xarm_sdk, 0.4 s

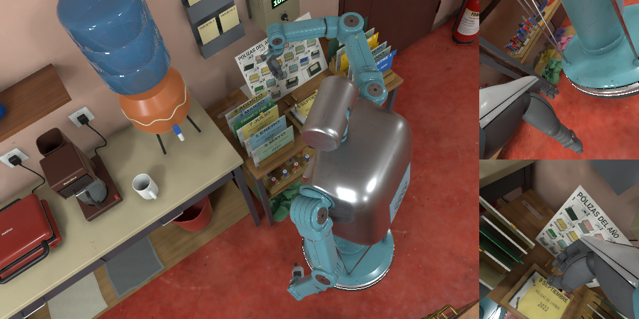R 502 -316 981, -47 23 -85, 77 -38 -52, 19, tips 16 29 125, 21 64 127, 4 61 126. L 104 322 406, -8 12 -99, -57 81 14, 96, tips 15 12 123, 21 -106 124, 4 -106 125. Base. Camera -131 630 2327, 37 -33 -87, -85 -51 -17
right.set_servo_cartesian([502.3, -315.8, 980.6, -148.7, 0.2, 63.9])
right.set_gripper_position(167)
right.move_thumb(15.8, 29.1, 124.6)
right.move_index(21.4, 64.5, 126.8)
right.move_middle(4.2, 61.4, 125.8)
left.set_servo_cartesian([104.2, 322.3, 406.5, 171.9, 0.2, -145.2])
left.set_gripper_position(850)
left.move_thumb(15.2, 12.0, 123.1)
left.move_index(21.2, -105.6, 124.2)
left.move_middle(4.1, -106.2, 125.3)
base.move(0.0, 0.0, 0.0)

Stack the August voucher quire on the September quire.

right.set_servo_cartesian([570.5, -254.1, 1009.8, -163.2, 0.0, 63.8])
right.set_gripper_position(164)
right.move_thumb(15.6, 29.6, 123.8)
right.move_index(21.4, 64.3, 126.8)
right.move_middle(4.2, 61.9, 125.7)
left.set_servo_cartesian([104.4, 322.4, 406.5, 171.9, 0.2, -145.2])
left.move_thumb(15.1, 11.9, 123.1)
base.move(0.1, -0.1, 0.0)
